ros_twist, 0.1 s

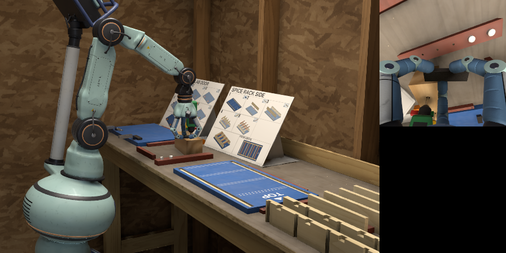R 346 -33 91, 1 0 -100, -65 76 -1, 29, tips 0 -24 131, 19 9 131, -20 11 132. Base. Camera -607 -1877 548, 46 87 -19, 88 -47 0

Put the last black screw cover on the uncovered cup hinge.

twist: {linear: {x: -0.059, y: 0.210, z: 0.002}, angular: {x: 0.00, y: 0.00, z: -0.63}}
gripper: {position: 0.014}
thumb: {thumb_x: 0.000, thumb_y: 0.000, thumb_z: 0.000}
index: {index_x: 0.000, index_y: 0.000, index_z: 0.000}
middle: {middle_x: 0.000, middle_y: 0.000, middle_z: 0.000}
cmd_vel: {linear: {x: 0.000, y: 0.000}, angular: {z: 0.00}}
